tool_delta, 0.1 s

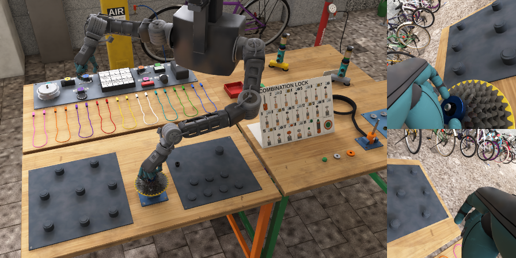R -457 921 1427, 1 100 1, -60 1 -80, 38, tips 15 11 114, 15 83 114, 6 44 74, -10 40 66. L -160 1185 1062, 0 100 -1, 76 1 65, 21, tips 17 -22 107, 17 -70 108, 6 -45 63, -10 -43 56. Base. Camera 1303, 1 65 76, 100 -2 0

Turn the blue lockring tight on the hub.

R500500500500500500501t500500500i500500500m500500500r500500499 L501500500500500530485t500481494i503517493m500501500r500501501 B500500500
